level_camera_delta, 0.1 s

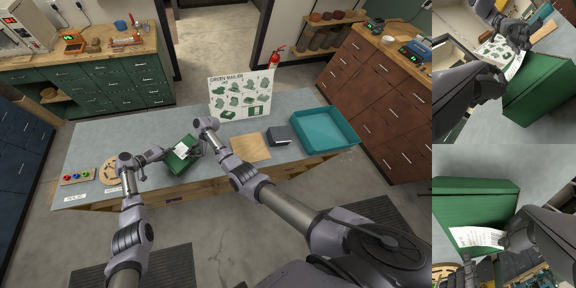R -154 740 325, -88 31 -36, 43 85 -31, 0, tips 15 42 124, 21 50 125, 5 52 125, -12 43 55, -28 40 51. L -290 762 325, 20 91 37, -69 39 -61, 0, tips 32 -78 95, 26 -110 122, 5 -40 64, -11 -37 59, -27 -36 55. Base. Camera 838, 0 89 46, 100 0 0

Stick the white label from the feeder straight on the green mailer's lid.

R500500500t506532483i498480490m500487492r500499501l500499501 L502518502500500500500t500500500i500500500m500500499r500500500l500500500 B500500500
